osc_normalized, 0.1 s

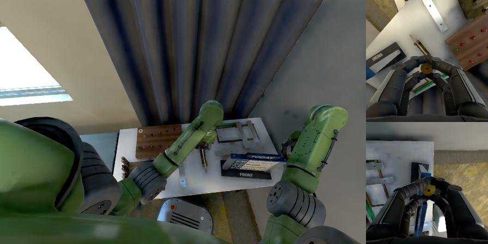R 466 -364 254, -13 -11 -99, -90 -40 16, 0, tips 20 2 143, 18 8 148, -18 5 146, -18 -1 143. L 417 21 232, 0 1 -100, 28 96 1, 0, tips 20 2 145, 18 -4 145, -18 -3 145, -18 3 146. Base. Camera 99 20 893, 52 17 -84, 31 -95 0

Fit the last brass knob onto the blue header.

[0.000, 0.000, 0.000, 0.000, 0.000, 0.000, 1.00, 0.000, 0.000, 0.000, 0.000, 0.000, 0.000, 0.000, 0.000, 0.000, 0.000, 0.000, 0.000, -0.002, -0.145, 0.045, -0.003, -0.003, -0.193, 1.00, 0.000, 0.000, 0.000, 0.000, 0.000, 0.000, 0.000, 0.000, 0.000, 0.000, 0.000, 0.000, 0.000, 0.000, 0.000]
